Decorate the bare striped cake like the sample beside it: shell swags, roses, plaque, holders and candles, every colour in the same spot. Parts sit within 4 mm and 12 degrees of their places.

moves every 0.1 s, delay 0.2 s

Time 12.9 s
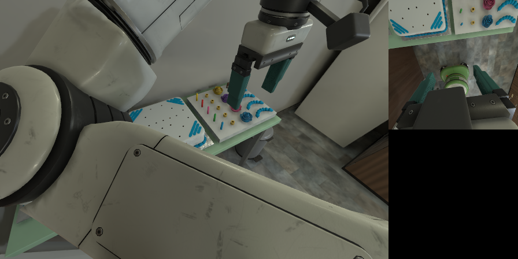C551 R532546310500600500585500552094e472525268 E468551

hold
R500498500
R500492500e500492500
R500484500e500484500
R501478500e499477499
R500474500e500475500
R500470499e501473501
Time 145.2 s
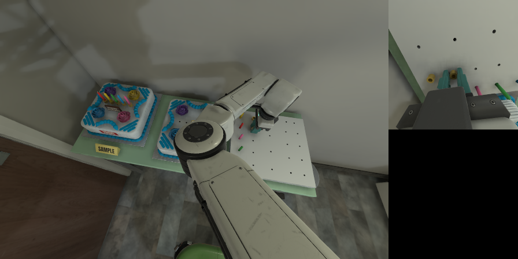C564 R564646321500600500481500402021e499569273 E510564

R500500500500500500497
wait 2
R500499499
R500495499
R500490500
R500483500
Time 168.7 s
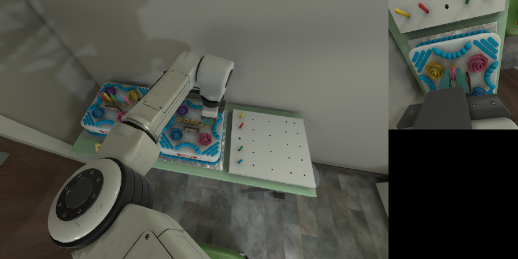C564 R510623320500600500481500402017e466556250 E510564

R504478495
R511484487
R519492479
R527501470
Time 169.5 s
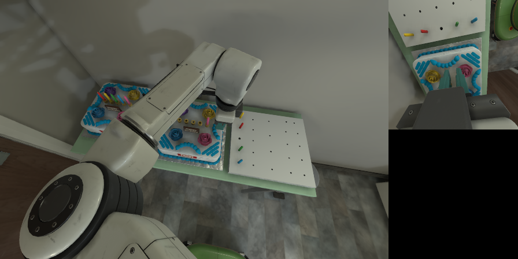C564 R522615306500600500481500402017e464555247 E510564

R533519462
R530521466
R525522472
R516521482
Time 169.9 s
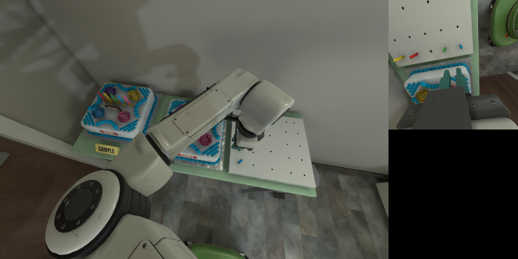C564 R536622290500600500481500402017e466562247 E510564

R508517491
R502510497
R500504499
R500501500
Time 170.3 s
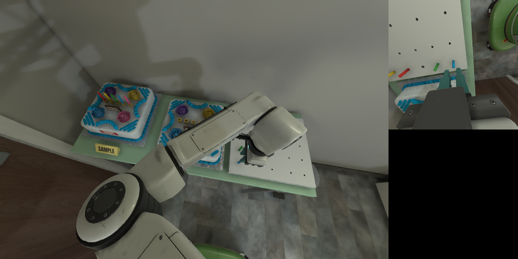C564 R542630283500600500481500402017e468567246 E510564

hold
hold
hold
R500503500
R500509500
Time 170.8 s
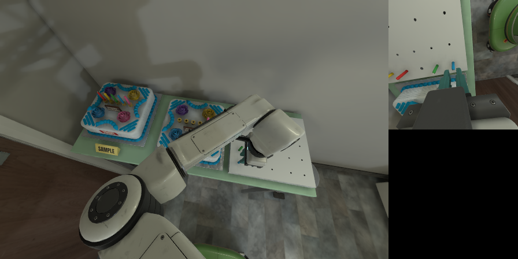C564 R542631283500600500481500402017e468567246 E510564

R500517500
R500522500
R500522500
R500517500
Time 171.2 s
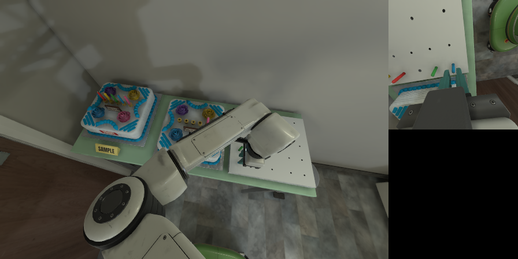C564 R542637283500600500481500402017e469570245 E510564

R500510500
hold
hold
hold
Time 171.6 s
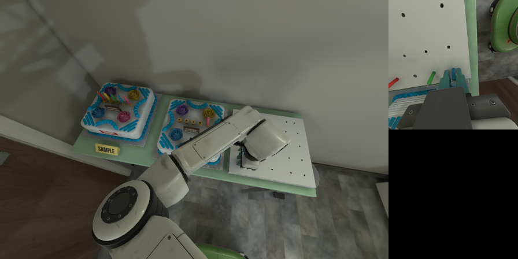C564 R542642283500600500481500402017e470572244 E510564

R500500499500500500492
hold
hold
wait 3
R500498500
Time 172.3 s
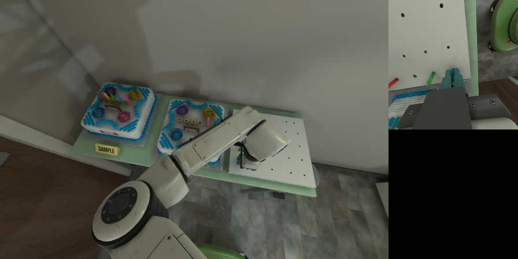C564 R542642283500600500481500402009e470572244 E510564

R500496500
R500491500
R500485500
R498477502
R494469506
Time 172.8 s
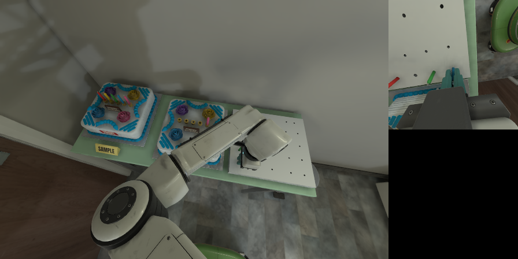C564 R542639283500600500481500402008e469571244 E510564

R486464514
R476464523
R468467530
R465472534
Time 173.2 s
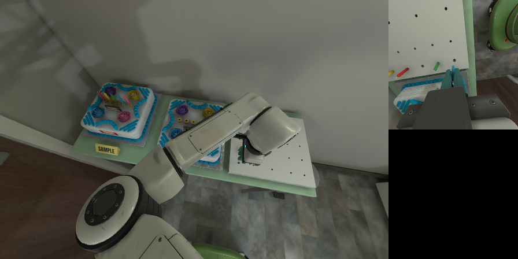C564 R538627287500600500481500402008e466563246 E510564

R463477536e491477501
R461481537e493478502
R461484537
R461488538
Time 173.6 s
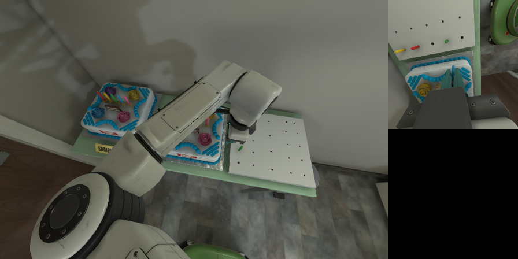C564 R523616301500600500481500402008e462553246 E510564

R463493536
R467500531
R477506522
R487511512
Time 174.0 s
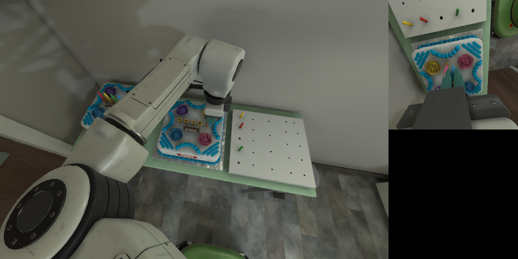C564 R508611317500600499481500402008e462550248 E510564

R495511505
R498507501
hold
R500500500
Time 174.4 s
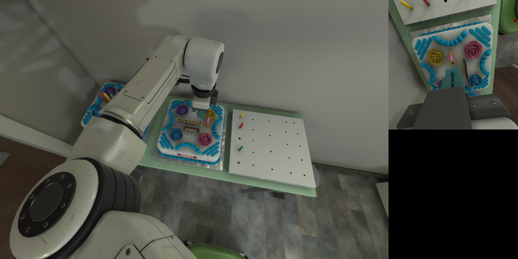C564 R503615322500600500481500402008e463551249 E510564

hold
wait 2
R500503500
R500508500
R500512500
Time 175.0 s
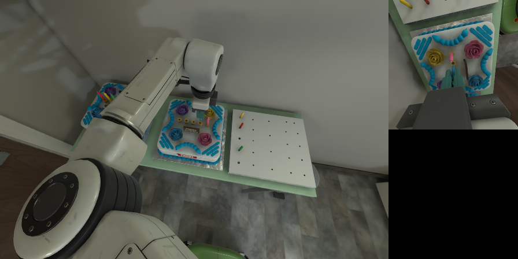C564 R503616322500600500481500402008e463552249 E510564

R501512500e501503500
R501512500
R500511500
R500510500
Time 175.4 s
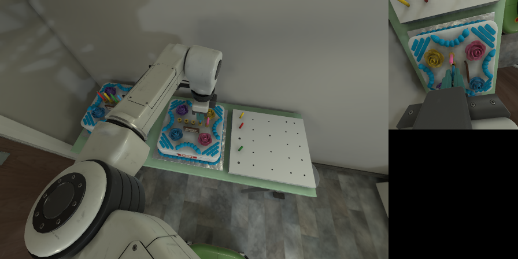C564 R503620322500600500481500402008e464553249 E510564

R500507500
R500504500
hold
hold
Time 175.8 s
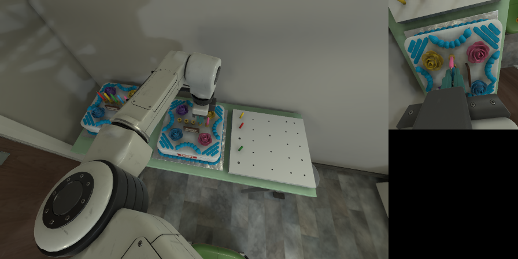C564 R508621325500600500483500401008e472552251 E510564

R500500500500500500508
hold
hold
hold
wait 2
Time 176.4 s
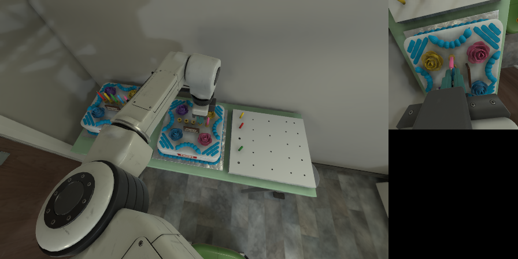C564 R508621325500600500483500401017e472552251 E510564

R500498500
R500496500
R500490500
R500483499
R501476499
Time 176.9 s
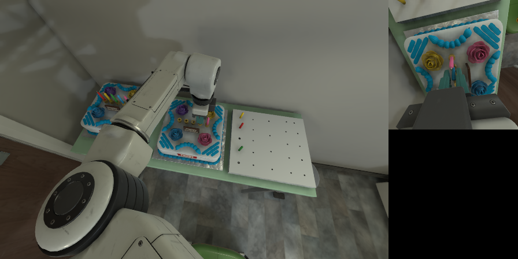C564 R508620325500600500483500401016e471551251 E510564

R503474498
R510478494
R520486487e498493500
R532495481e501498502
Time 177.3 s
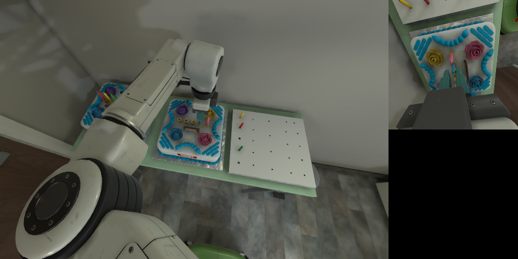C564 R509610324500600500483500401016e470547251 E510564

R540503476
R544509474
R545513474
R545517474
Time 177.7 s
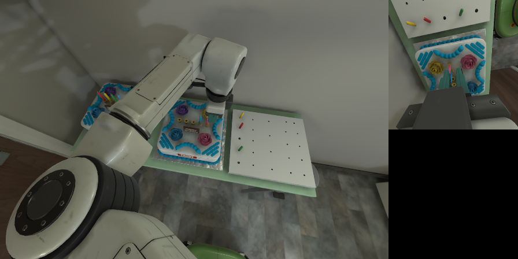C564 R517613313500600500481500402016e464552250 E510564

R544520474e513515510
R540522476
R535524479
R526524485
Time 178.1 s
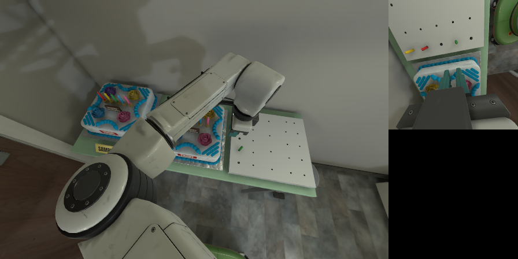C564 R535620302500600500481500402016e469559254 E510564

R515521491
R506515496
R502507499
R500502500
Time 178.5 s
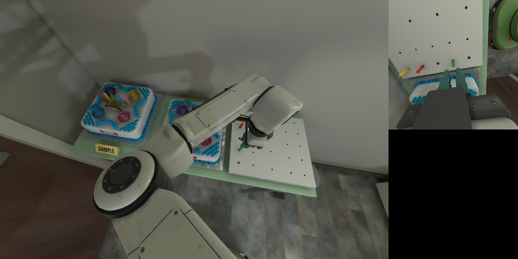C564 R544629296500600500481500402016e473565255 E510564

hold
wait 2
R500504500
R500509500
R500516500
